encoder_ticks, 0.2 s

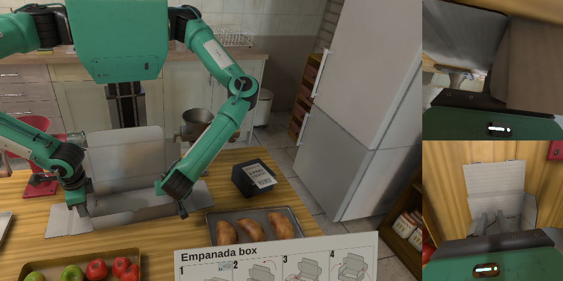R joints 88 39 -123 104 84 -59 -26, 507 -213 44, -8 0 -100, -100 -2 8, 25. L joints 70 15 -107 69 -66 93 47, 471 69 23, -71 7 -71, -9 -100 -1, 2. Torso joints 756. Base. Camera 1157 -94 717, -75 34 -57, 37 93 7
3052,2497,647,3231,3004,1376,1754,25,2849,2213,831,2835,1298,3104,2588,2,756,0,0,2048

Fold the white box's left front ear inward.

3042,2453,662,3219,3022,1362,1688,24,2838,2210,826,2825,1287,3088,2586,0,755,0,0,2048
